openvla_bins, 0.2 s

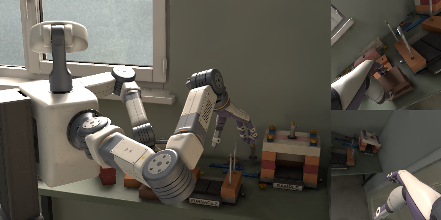R 191 94 1450, -1 95 30, 85 -15 50, 96, tips 15 -12 123, 21 106 124, 4 106 125, -13 107 122, -28 104 102. L -39 243 1892, 0 95 30, -22 29 -93, 48, tips 15 -15 124, 24 -77 125, 6 -77 125, -10 -40 60, -21 -40 54. Base. Camera 896, 0 -95 -30

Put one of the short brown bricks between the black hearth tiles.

128 128 128 128 128 128 255 128 128 128 128 128 128 128 128 128 128 128 128 128 128 128 137 97 122 129 129 129 87 128 128 128 128 128 128 128 128 128 128 127 127 128 127 126 128 128 128
